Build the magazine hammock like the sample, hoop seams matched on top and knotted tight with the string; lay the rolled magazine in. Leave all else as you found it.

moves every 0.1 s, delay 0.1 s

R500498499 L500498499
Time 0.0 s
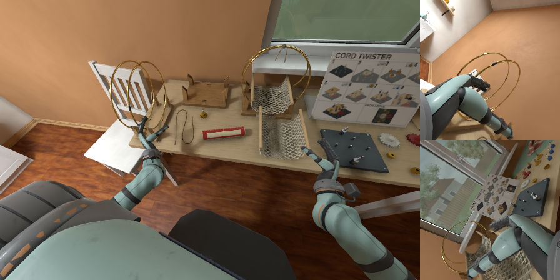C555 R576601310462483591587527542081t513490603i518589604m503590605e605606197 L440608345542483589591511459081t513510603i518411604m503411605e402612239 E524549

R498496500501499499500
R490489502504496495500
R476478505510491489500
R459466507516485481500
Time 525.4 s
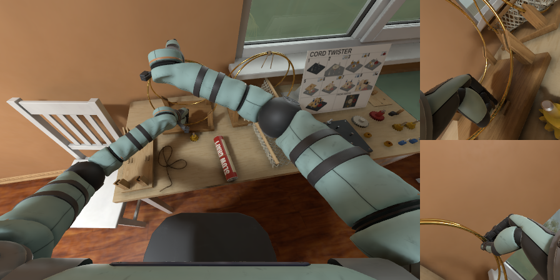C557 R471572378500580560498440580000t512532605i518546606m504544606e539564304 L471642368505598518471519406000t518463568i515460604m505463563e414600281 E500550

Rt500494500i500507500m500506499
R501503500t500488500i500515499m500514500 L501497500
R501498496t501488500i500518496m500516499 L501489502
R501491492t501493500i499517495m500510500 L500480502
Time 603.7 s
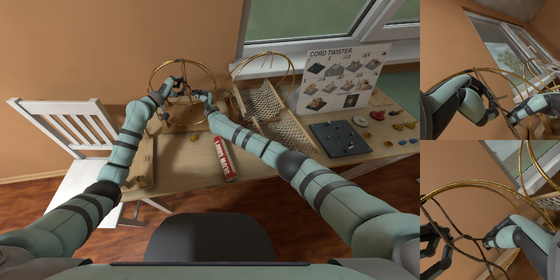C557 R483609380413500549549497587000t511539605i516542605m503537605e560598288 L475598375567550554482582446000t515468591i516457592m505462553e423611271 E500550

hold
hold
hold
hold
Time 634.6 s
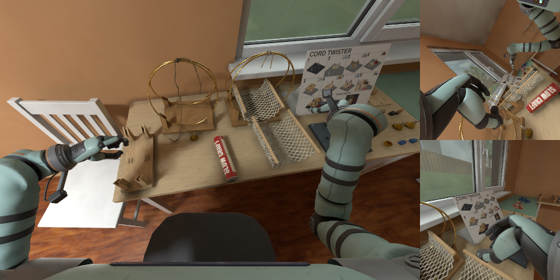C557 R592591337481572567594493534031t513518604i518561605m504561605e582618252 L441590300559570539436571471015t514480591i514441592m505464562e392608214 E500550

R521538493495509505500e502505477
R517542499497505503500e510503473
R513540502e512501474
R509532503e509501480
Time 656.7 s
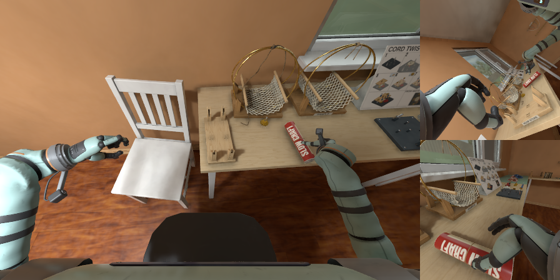C557 R605630329484574566598507516063t512502604i518577605m504577605e600614225 L441590300560570539436571471015t514480591i514441592m505464562e392608214 E500550

R497519512499501500500
R496517512
R497515512
R497514512e499499511
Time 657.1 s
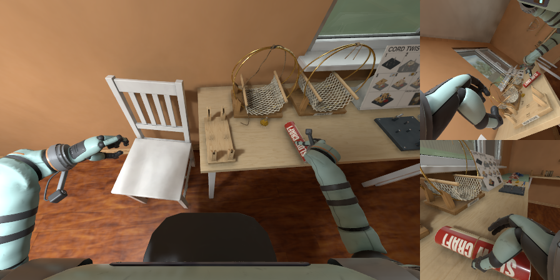C557 R604639335485575565599507515063t512502604i518577605m504577605e598615229 L441590300559570539436571471015t514480591i514441592m505464562e392608214 E500550

R497513511
R497511510
R499506506
hold
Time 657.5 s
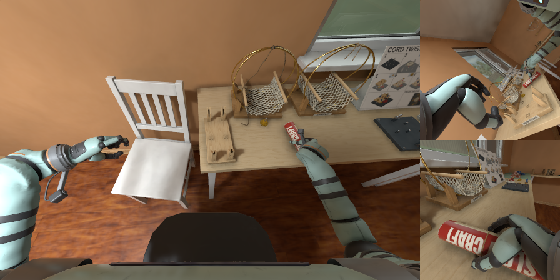C557 R603645340485575565599507515063t512502604i518577605m504577605e596616234 L441591300559570539436571471015t514480591i514441592m505464562e392608214 E500550

hold
Rt500505500i500496500m500497500
Rt500507500i500494500m500495500
Ri500494500
Rt500506500i500494500m500495500
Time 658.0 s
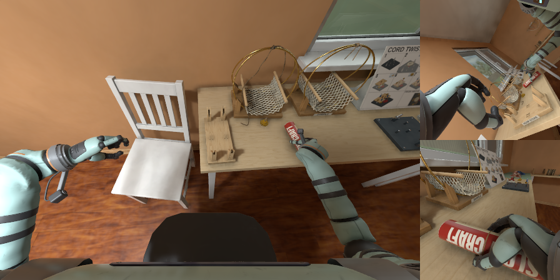C557 R603645340485575565599507515055t512506604i518573605m504574605e596616234 L441590300560570539436571471015t514480591i514441592m505464562e392608214 E500550

Rt500505500i500495500m500495500
Rt500505500i500494500m500495500
Rt500504500i500495500m500495500
Rt500499500i500495500m500495500
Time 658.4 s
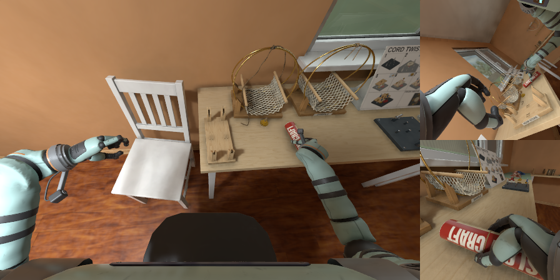C557 R603645340485575565599507515044t512511604i518567605m504569605e596616234 L441590300560570539436571471015t514480591i514441592m505464562e392608214 E500550

Ri500501500m500495500
Rm500495500
Rm500495500
Rt500501500i500499500m499500500
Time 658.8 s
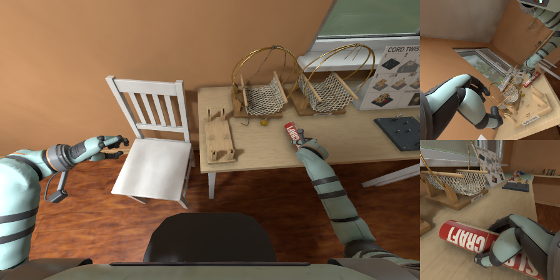C557 R603645340485575565599507515044t512509604i518567605m504563605e596616234 L441590300560570539436571471015t514480591i514441592m505464562e392608214 E500550

Rt501508500i500495500m500499499
Rt501515499i500491499m500497499
Rt501518498i500489499m500494499
Rm500494499
Rt501517497i499488498m500492498
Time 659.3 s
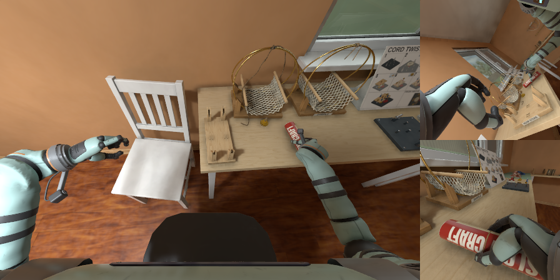C557 R603645340485575565599507515040t513512605i518565605m503563605e596616234 L441590300560570539436571471015t514480591i514441592m505464562e392608214 E500550

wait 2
R499488499
R499478499
R499473498501500500500
R498472496501502501500e500500502
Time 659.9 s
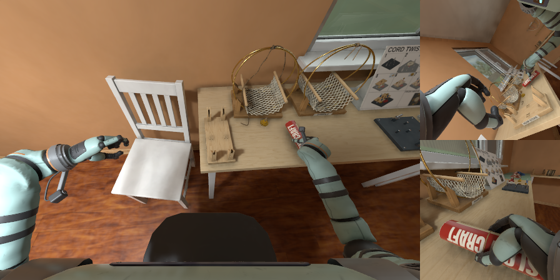C557 R602641340485575565599507515039t512512604i517564605m503562605e596616235 L441590300560570539436571471015t514480591i514441592m505464562e392608214 E500550

R496474491500506502500
R494475487500510504500
R492476485500513505500
R491478485500515505500
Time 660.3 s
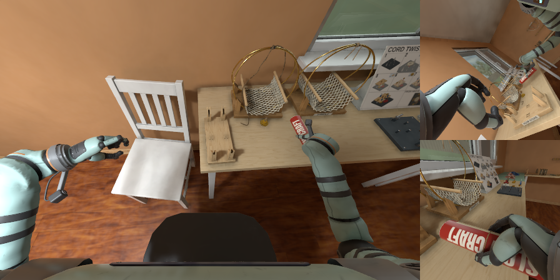C557 R601631337487574566599509509039t512512604i517564605m503562605e592618235 L441590300559570539436571471015t514480591i514441592m505464562e392608214 E500550

R492482487500513504500
R495486490500509503500
R498492494500505502500
Re499500502
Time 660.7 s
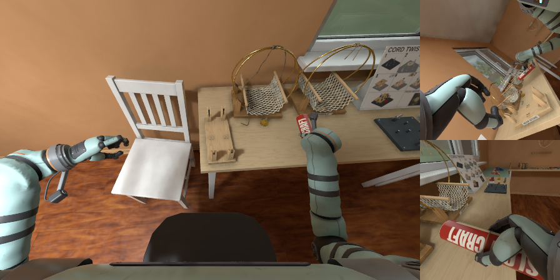C557 R598622331495573568598517489039t512512604i517564605m503562605e580622239 L441590300560570539436571471015t514480591i514441592m505464562e393608214 E500550

hold
hold
B500500501
B501500511
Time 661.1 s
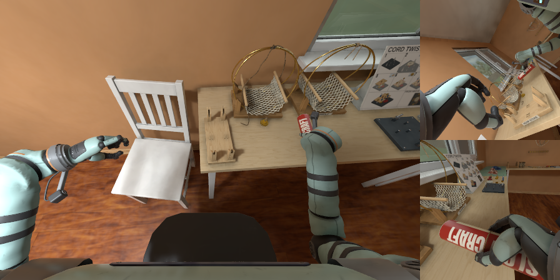C557 R598622331496573568598517488039t512512604i517564605m503562605e579622239 L441590300560570539436571471015t514480591i514441592m505464562e392608214 E500550

B504501528
B506501541
B506501543
B504501534
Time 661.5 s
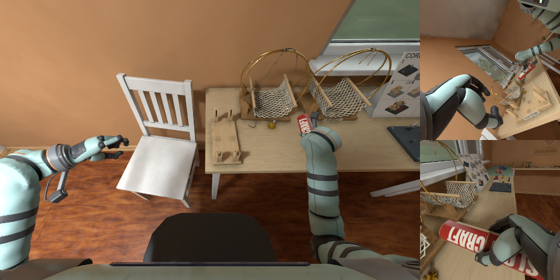C557 R598622331496573568598517488039t512512604i517564605m503562605e579622239 L441590300559570539436571471015t514480591i514441592m505464562e392608214 E500550

B502501517
hold
hold
hold
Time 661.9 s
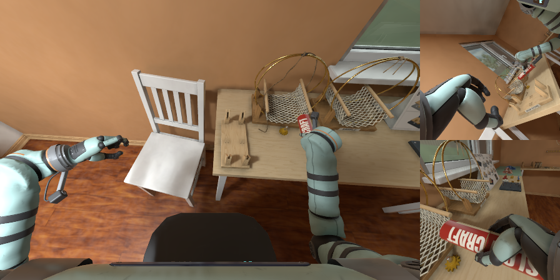C557 R598622331496573568598517488039t512512604i517564605m503562605e580622239 L441590300560570539436571471015t514480591i514441592m505464562e393608213 E500550

hold
hold
hold
hold
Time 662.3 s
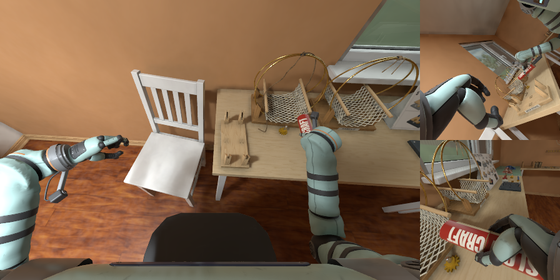C557 R598622331496573568598517488039t512512604i517564605m503562605e580622239 L441590300560570539436571471015t514480591i514441592m505464562e392608214 E500550

R487499499500500501500
R474501501500501502500
R468501505501501502500
R469501510501501502500e482501511
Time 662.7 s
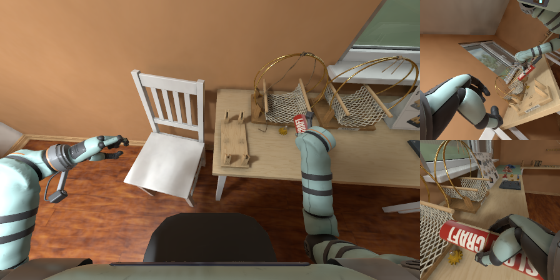C557 R592622331495573568597519487039t512512604i517564605m503562605e575623240 L441590300559570539436571471015t514480591i514441592m505464562e392608214 E500550

R479502521e490497521
R491501533500500501500e497493531
R500501540e503490535
R505501542e507487536
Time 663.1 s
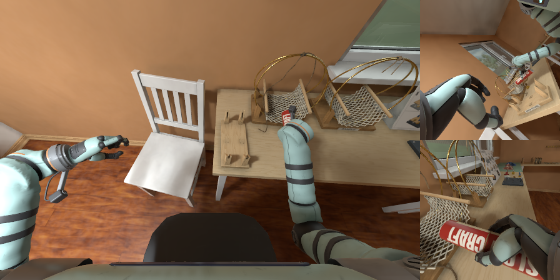C557 R583623341495573569597520486039t512512604i517564605m503562605e570622249 L441591300560570539436571471015t514480591i514441592m505464562e393608214 E500550

R507500543e508484536
R508499543e508482536
R508499542e508480536
R507499542e506477535
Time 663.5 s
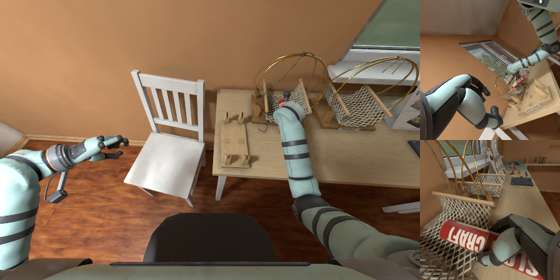C557 R585625360494573568597520486039t512512604i517564605m503562605e573616265 L441590300559570539436571471015t514480591i514441592m505464562e392608213 E500550

R508499543e505474536
R508499543e503471536
R507500540e501469534
R506500535
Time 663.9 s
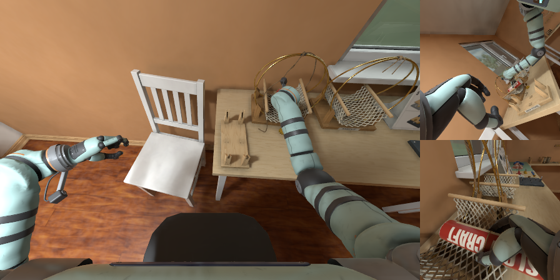C557 R588626379494573568597520486039t512512604i517564605m503562605e575604280 L441590300559570539436571471015t514480591i514441592m505464562e392608213 E500550

R505504523t500517497i500489498m501494499
R504508512
R503511505
R502512501
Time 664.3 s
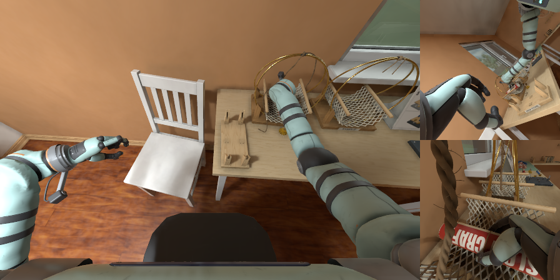C557 R590628390495573568597520486039t512512604i518564605m503562606e574595289 L441590300559570539436571471015t514480591i514441592m505464562e393608213 E500550

R501513500
R500513499
R500507499
hold
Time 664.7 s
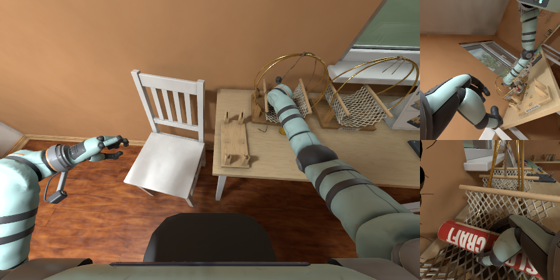C557 R590635392494572569597521486039t511512604i518564605m504563606e573594291 L441590300560570539436571471015t514480591i514441592m505464562e392608213 E500550

Rt503517497m500493498
hold
hold
R501499499
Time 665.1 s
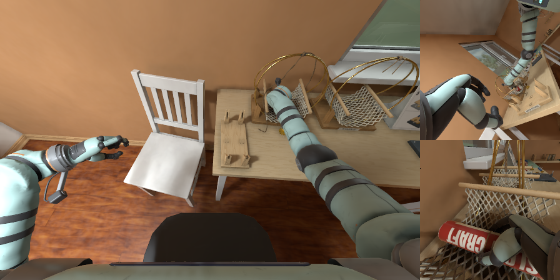C557 R590636392494573569597521486039t511512604i518564605m503563606e573593291 L441590300560570539436571471015t514480591i514441592m505464562e392608213 E500550

R500501499t502513499i500492499m500495499
Rt500504500i500497500m500498500
Rt500499500i500501500m500501500
Rt500499500i500502500m500502500
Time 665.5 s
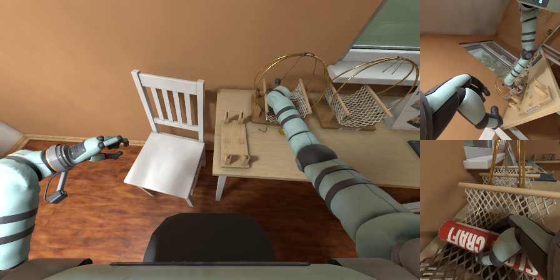C557 R590636392494572569597521486040t512511604i518564605m504562606e572593291 L441590300560570539436571471015t514480591i514441592m505464562e393608213 E500550

Rt500499500i500502500m500503500
Rt500499500i500503500m500504500
Rt500495500i500505500m499509500
Rt501489500i500510500m499517500
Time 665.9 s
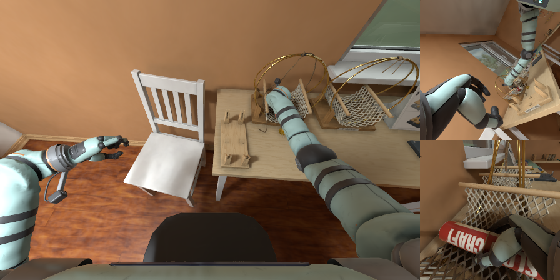C557 R590636392494572569597520486044t512509605i518567606m504563605e572593291 L441590300560570539436571471015t514480591i514441592m505464562e393608213 E500550

Ri500510500m499520500
Rt501494500m499520500
Rt501500500m499518499
R503502499m498516499
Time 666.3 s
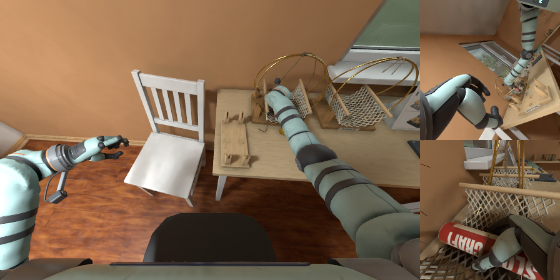C557 R590636392494572569597520486062t512499605i518576606m504572605e573593291 L441591300560570539436571471015t514480591i514441592m505464562e393608214 E500550

R503501498m498515499
R503494495t500501500
R504486491m497512500
R504481488
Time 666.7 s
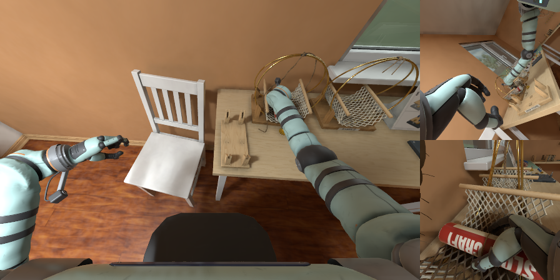C557 R590635391495573569597520486068t513500605i518578606m504583604e573594290 L441591300560570539436571471015t514480591i514441592m505464562e393608214 E500550

R502478487m499497501
R500480483m501490501e506511488
R498482477m502489501
R497483466
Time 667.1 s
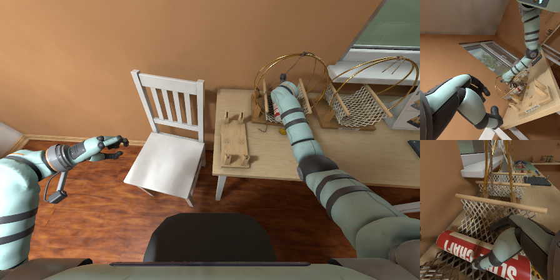C557 R590627385494572569597521486069t513501605i518578606m502586605e575600285 L441590300560570539436571471015t514480591i514441592m505464562e392608213 E500550

R497483456m501496500
R497481451e496525468
R496481450e494522469
R496482450e490520470
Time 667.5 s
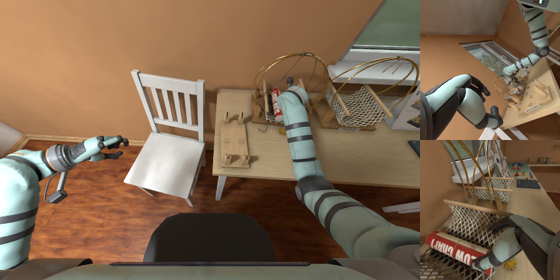C557 R589620371494572569597521487065t513501605i518578606m504579605e575611272 L441590300560570539436571471015t514480591i514441592m505464562e392608213 E500550

R496482450e486518472
R496482451e485515474
R496483454e484512477
R497486463e486509483
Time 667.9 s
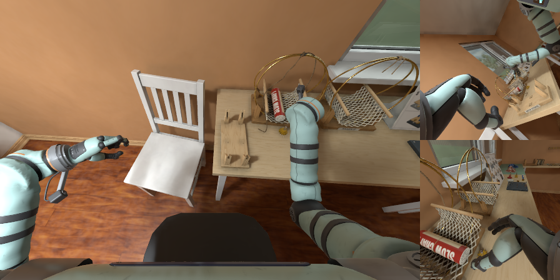C557 R587612349494572569597521487065t513501605i518578606m504578605e570619259 L441590300560570539436571471015t514480591i514441592m505464562e392608214 E500550

R498490473e489505488
R499495486
hold
hold
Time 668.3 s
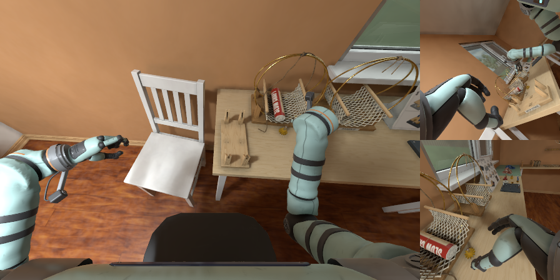C557 R586607335494572569597521487065t513501605i518578606m504578605e565622253 L441590300560570539436571471015t514480591i514441592m505464562e393608214 E500550

hold
hold
hold
hold
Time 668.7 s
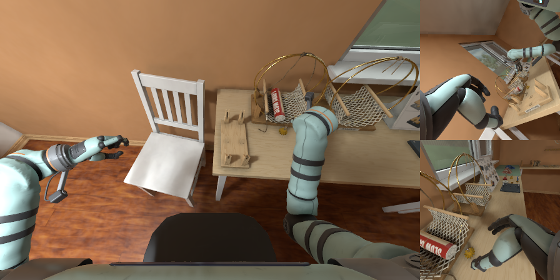C557 R586607335494573569597521486065t513501605i518578606m504578605e565622253 L441591300560570539436571471015t514480591i514441592m505464562e393608214 E500550

hold
hold
hold
hold
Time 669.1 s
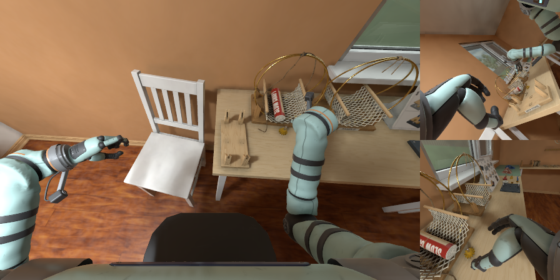C557 R586607335494573569597521486065t513501605i518578606m504578605e565622253 L441591300560570539436571471015t514480591i514441592m505464562e393608214 E500550

hold
hold
hold
hold
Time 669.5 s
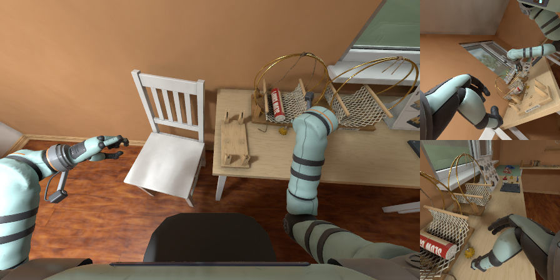C557 R586607335494573569597521486065t513501605i518578606m504578605e565622253 L441591300560570539436571471015t514480591i514441592m505464562e393608214 E500550

done
